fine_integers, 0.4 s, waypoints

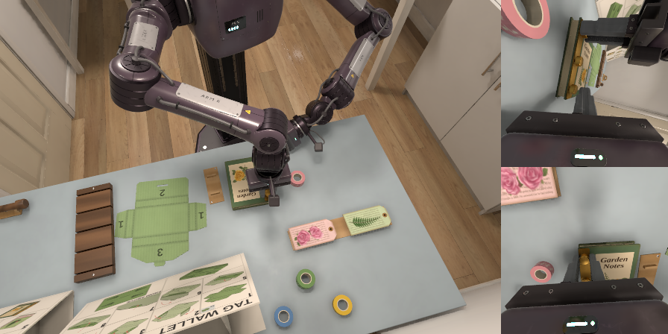R 541 -153 40, 0 0 -100, -28 -96 0, 19. L 433 -111 56, 4 -94 -34, 2 -34 94, 0. Base. Camera 843 -336 849, -43 19 -88, 47 88 -4
54083,-15315,3981,31069,-4373,-14,1878,43311,-11126,5626,19184,422,281,0,0,0,0

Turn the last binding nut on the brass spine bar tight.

54108,-15349,3907,26459,-16881,-61,0,43316,-11164,5562,19190,432,279,0,-1,-10,-1
